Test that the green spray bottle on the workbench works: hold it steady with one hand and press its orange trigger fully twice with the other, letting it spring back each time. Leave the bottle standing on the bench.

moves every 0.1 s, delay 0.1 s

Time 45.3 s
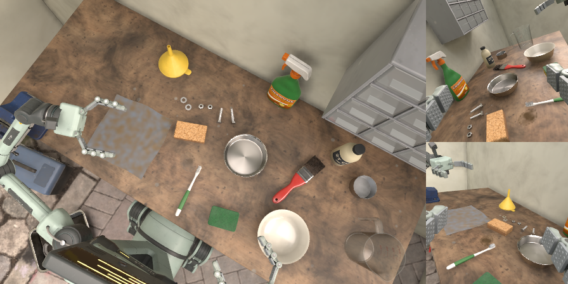C578 R518682223457507590590514542116e565756141 L441683297597507478477518404116e324733278

hold
R500498500 L500498500
R500492500e500492500 L500492500e500492500
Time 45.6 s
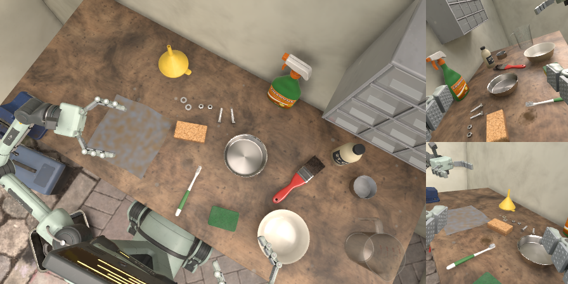C578 R518682223457507590590514542116e565756141 L441683297597507478477518404116e324733278

R500485500e500485501 L500485500e499484499
R500479500e500479499 L500479499e501480501
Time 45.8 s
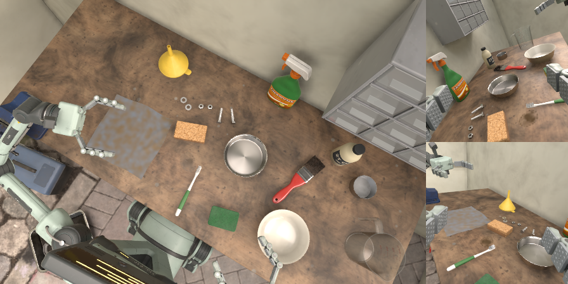C578 R518679223457507590590514542116e565754140 L441681297597507478477518404116e324732278

R500474500e500473496 L500474500e503480504
R500474500e500473497 L500475500e502478502
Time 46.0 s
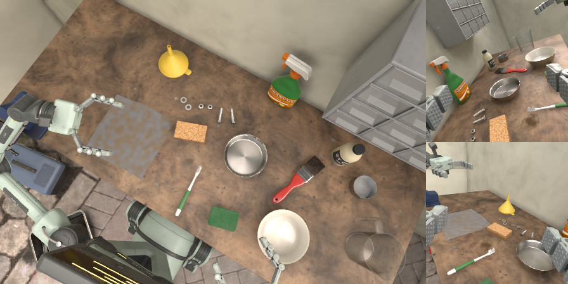C578 R518674223457507590590514542116e565749140 L441675297597507478477518404116e324727278

R500478500e500478500 L500478500e500477500
R500481500e500482502 L500480500e499478499
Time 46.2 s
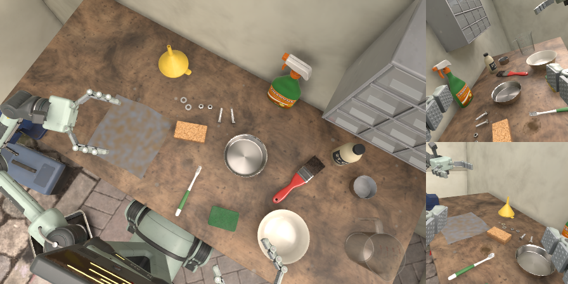C578 R518668223457507590590514542116e565743139 L441670297597507478477518404116e325722279

R500479500e500480501 L500479500e500478499
R500478500e500478500 L500478500e500478500
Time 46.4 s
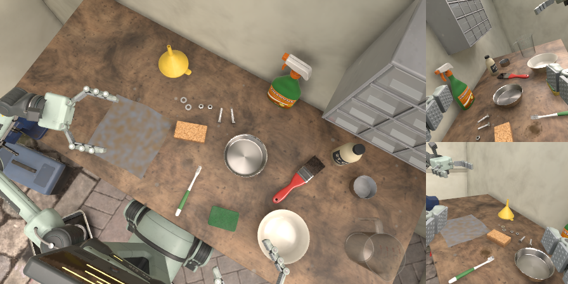C578 R518664223457507590590514542116e565738140 L441665297597507478477518404116e325718279

R500478500e500478500 L500479500e500479500
R500481500e500482502 L500481500e499479499
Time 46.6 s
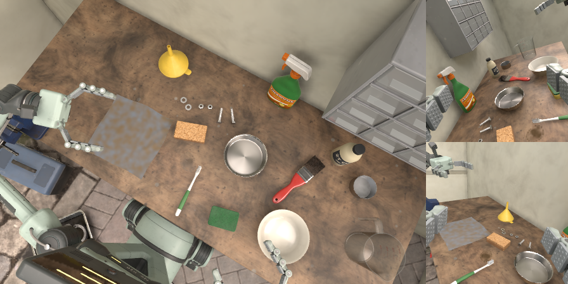C578 R518659223457507590590514542116e565733140 L441660297597507478477518404116e325713279

R500486500e500488505 L500486500e496480496
R500493500e500495504 L500493500e497488496
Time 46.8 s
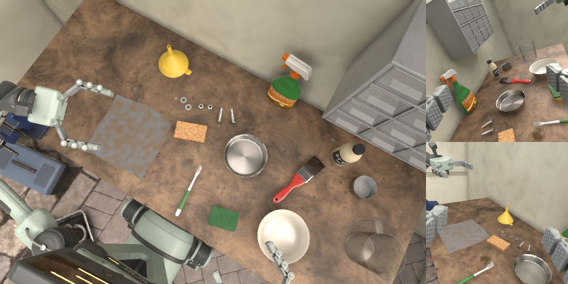C578 R518655223457507590590514542116e565729140 L441656297597507478477518404116e325708279

hold
hold
